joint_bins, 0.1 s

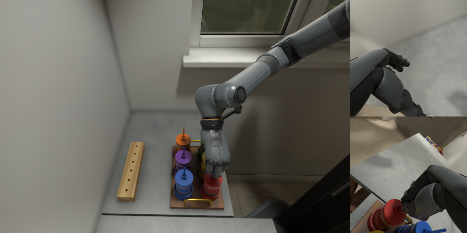R joints -15 44 -5 116 73 -65 -55, 408 -274 186, 4 7 -100, 42 90 8, 0, tips 17 38 123, 24 50 125, 6 52 124, -13 40 65. L joints -6 11 -40 130 -18 -89 36, 430 85 303, 0 0 -100, -100 0 0, 96, tips 17 13 122, 29 -106 123, 6 -107 125, -18 -107 121. Torso joints 886. Base. Camera 661 -81 686, -35 -64 -69, -87 49 -1

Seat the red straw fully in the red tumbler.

128 128 128 128 128 128 128 0 128 128 128 128 128 128 128 128 128 128 128 128 128 128 128 128 128 128 128 255 128 128 128 128 128 128 128 128 128 128 128 128 128 128 128 128
